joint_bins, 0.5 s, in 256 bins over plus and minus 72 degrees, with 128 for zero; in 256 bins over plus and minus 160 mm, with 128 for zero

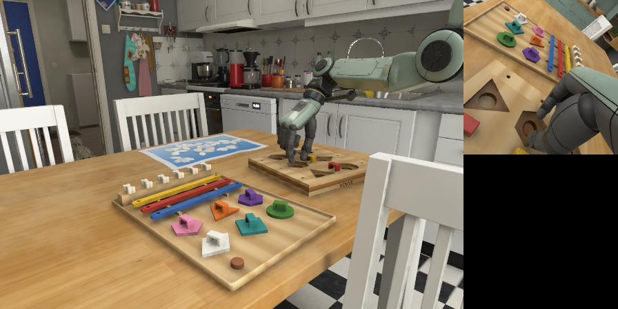R joints 44 18 72 37 -93 -94, 507 -242 59, 0 0 -100, 62 78 0, 12, tips 19 34 149, 20 79 150, 8 52 88, -13 49 79. Torso joints 745. Camera 376 633 321, 34 -90 -28, -94 -35 -2

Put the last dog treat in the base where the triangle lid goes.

128 128 134 128 124 131 25 128 128 128 128 127 128 128 128 128 128 128 129 128
